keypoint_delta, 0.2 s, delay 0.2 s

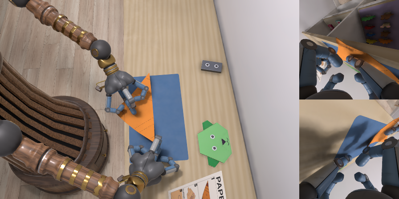R -31 1057 344, 32 61 72, 25 -79 56, 15, tips 0 0 179, 34 0 132, 0 34 132, -34 0 132. L -132 1058 517, 41 62 -67, -32 79 53, 15, tips 0 0 179, 34 0 132, 0 -34 132, -34 0 132. Base. Camera 1077, -5 88 47, 100 6 0

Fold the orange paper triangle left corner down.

R483501528499505497501498502t500500500i500500500m500500500r500500500 L499507499501500501501500501t500500500i500500500m500499500r500500500
